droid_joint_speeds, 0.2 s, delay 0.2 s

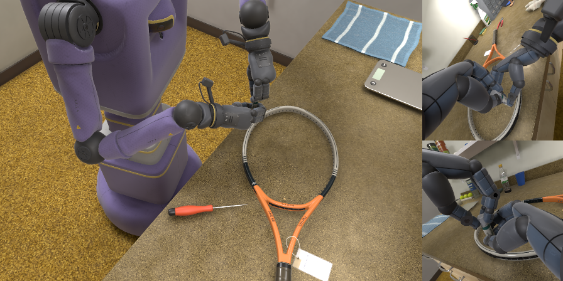R joints 14 29 -9 119 47 -49 59, 517 -183 89, 26 85 -46, 96 -26 6, 8, tips 17 29 105, 26 52 106, 7 52 106. L joints 94 -7 -88 67 -106 54 -158, 517 -179 132, 3 -5 -100, -55 83 -6, 4, tips 18 -28 105, 26 -48 106, 7 -48 106. Torso joints 366. Camera 606 -848 777, -19 59 -78, 95 30 0

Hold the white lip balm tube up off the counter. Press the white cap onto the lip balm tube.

[0.00, 0.00, 0.00, 0.00, 0.00, 0.00, 0.00, 1.00, 0.000, 0.000, 0.000, 0.000, 0.000, 0.000, 0.000, 0.000, 0.000, -0.01, -0.02, -0.05, -0.01, -0.04, 0.01, 0.01, 1.00, 0.000, 0.000, 0.000, 0.000, 0.000, 0.000, 0.000, 0.000, 0.000, 0.000]
